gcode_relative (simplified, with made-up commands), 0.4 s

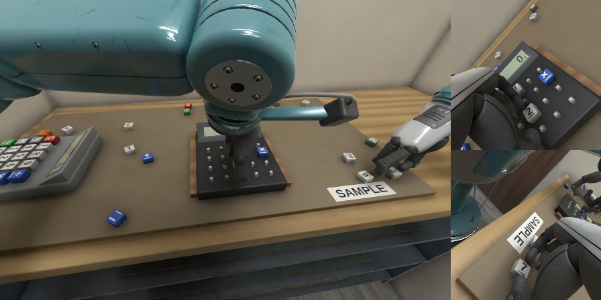R 507 -332 879, 0 0 -100, -27 96 0, 15, tips 17 26 107, 18 67 108, 6 44 74. L 488 -23 917, -9 0 -100, -99 -6 9, 21, tips 17 -22 107, 16 -74 109, 7 -43 74. Base. Head 0 40. Camera 264 0 1143, 76 0 -64, 0 -100 0

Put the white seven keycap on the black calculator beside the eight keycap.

T1 G91 G1 X0.7 Y-0.2 Z-3.2 A0.0 B0.0 C-0.5 S7.5
T1 M100 (thumb) -0.3 3.8 0.1
T1 M100 (index) 0.7 -6.8 0.1
T2 G91 G1 X15.4 Y38.1 Z18.9 A0.1 B-1.0 C-23.1 S21.1
T2 M100 (index) 0.7 3.5 -1.2
